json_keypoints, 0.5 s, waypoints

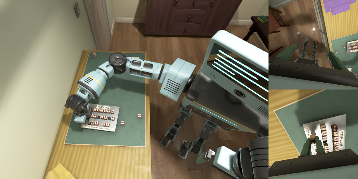R 465 -601 93, 1 0 -100, -90 -43 -1, 17. L 432 10 446, 0 0 -100, 0 -100 0, 110. Base. Camera 596 -184 949, -46 -29 -84, -54 84 0
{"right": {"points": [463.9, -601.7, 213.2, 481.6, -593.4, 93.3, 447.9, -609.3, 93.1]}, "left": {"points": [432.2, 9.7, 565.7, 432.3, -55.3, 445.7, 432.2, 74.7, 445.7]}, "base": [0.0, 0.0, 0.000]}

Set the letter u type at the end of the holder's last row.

{"right": {"points": [463.4, -602.6, 189.0, 473.5, -597.9, 69.1, 455.1, -606.5, 68.9]}, "left": {"points": [432.1, 9.6, 565.8, 432.2, -55.4, 445.8, 432.1, 74.6, 445.8]}, "base": [-0.1, 0.0, 0.000]}
